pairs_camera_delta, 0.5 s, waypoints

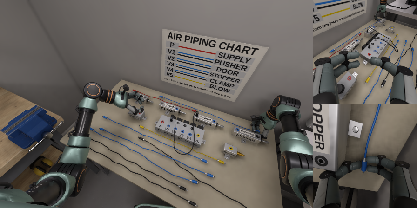R 560 156 763, 0 66 76, 13 -75 65, 8, tips 0 -15 129, 12 11 130, -12 10 130. L -64 4 667, 85 22 47, 17 74 -65, 22, tips 0 20 129, 12 -19 131, -12 -19 131. Base. Camera 675, 0 -66 -75

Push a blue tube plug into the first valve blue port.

R: position x=-3 y=+1 z=+3 rotation rx=-0.1 ry=+0.1 rz=+0.3 grip=-8 thumb thumb_x=+0 thumb_y=+17 thumb_z=-11 index index_x=+0 index_y=-14 index_z=-8 middle middle_x=+0 middle_y=-13 middle_z=-8 | L: position x=+0 y=+0 z=+0 grip=+1 thumb thumb_x=+0 thumb_y=+0 thumb_z=+0 index index_x=+0 index_y=+0 index_z=+0 middle middle_x=+0 middle_y=+0 middle_z=+0 | base forward=+0 left=+0 turn_left=+0.0
